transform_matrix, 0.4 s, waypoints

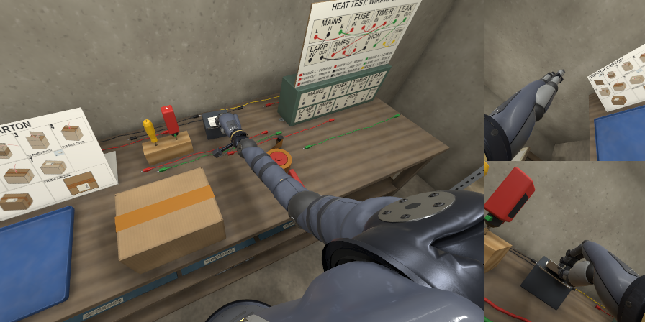R 758 -312 107, 74 -5 -67, 67 -4 74, 0, tips 15 43 123, 23 54 125, 5 53 124, -10 41 61, -21 40 55. L 458 552 424, 52 8 -85, -84 -12 -53, 29, tips 56 -104 74, 27 -143 97, 5 -153 103, -18 -144 97, -40 -123 85. Base. Head -31 50. Camera 115 -39 707, 55 -32 -77, -51 -86 0
right matrix: 0.064 0.667 0.743 0.758 0.998 -0.041 -0.049 -0.312 -0.003 0.744 -0.668 0.107; gripper: 0.000; thumb: 0.015 0.043 0.123; index: 0.023 0.054 0.125; middle: 0.005 0.053 0.124; ring: -0.010 0.041 0.061; little: -0.021 0.040 0.055
left matrix: 0.140 -0.840 0.523 0.458 -0.990 -0.118 0.076 0.552 -0.003 -0.529 -0.849 0.424; gripper: 0.029; thumb: 0.056 -0.104 0.074; index: 0.027 -0.143 0.097; middle: 0.005 -0.153 0.103; ring: -0.018 -0.144 0.097; little: -0.040 -0.123 0.085
base: 0.000 0.000 0.000
head: -0.534 0.881

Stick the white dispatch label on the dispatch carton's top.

right matrix: 0.065 0.667 0.742 0.744 0.998 -0.041 -0.050 -0.312 -0.003 0.744 -0.668 0.151; thumb: 0.017 0.063 0.114; index: 0.021 0.043 0.120; middle: 0.005 0.044 0.119; ring: -0.010 0.042 0.060; little: -0.021 0.041 0.054
left middle: 0.005 -0.153 0.102; ring: -0.018 -0.144 0.098; little: -0.040 -0.122 0.085
head: -0.532 0.880
